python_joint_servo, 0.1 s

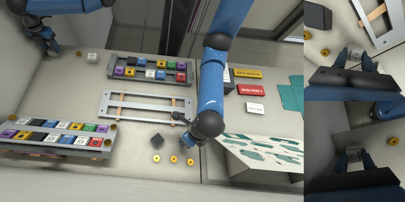R joints 40 8 93 0 -101 -58, 393 -478 33, 0 0 -100, -31 95 0, 44. L joints 10 15 84 0 -99 56, 520 291 32, 0 0 -100, -91 41 0, 44. Torso joints 723. Base. Camera 692 173 644, -39 -12 -91, -42 91 6
right.servo_j([0.700, 0.144, 1.615, 0.004, -1.757, -1.015])
right.gripper.move(0.044)
left.servo_j([0.169, 0.254, 1.466, -0.002, -1.721, 0.981])
left.gripper.move(0.044)
torso.move(0.723)
base.move(0.000, 0.000, 0.000)

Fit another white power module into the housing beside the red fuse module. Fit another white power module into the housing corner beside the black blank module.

right.servo_j([0.700, 0.146, 1.660, 0.004, -1.804, -1.015])
right.gripper.move(0.033)
left.servo_j([0.168, 0.252, 1.517, -0.002, -1.769, 0.982])
left.gripper.move(0.033)
